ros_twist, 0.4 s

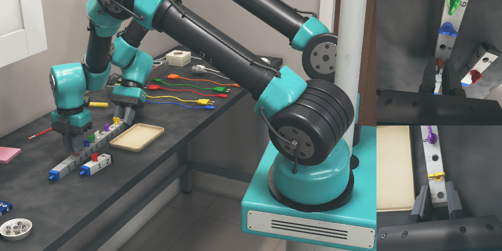R 638 -233 24, 5 62 -78, 100 -9 0, 25. L 663 22 49, 0 1 -100, -100 9 0, 14. Camera -85 1251 714, 30 -87 -40, -95 -31 -3

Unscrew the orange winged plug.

right_twist: {linear: {x: 0.000, y: 0.000, z: 0.000}, angular: {x: 0.00, y: 0.00, z: 0.00}}
right_gripper: {position: 0.000}
left_twist: {linear: {x: -0.001, y: -0.001, z: -0.002}, angular: {x: 0.00, y: 0.00, z: 0.00}}
left_gripper: {position: 0.000}
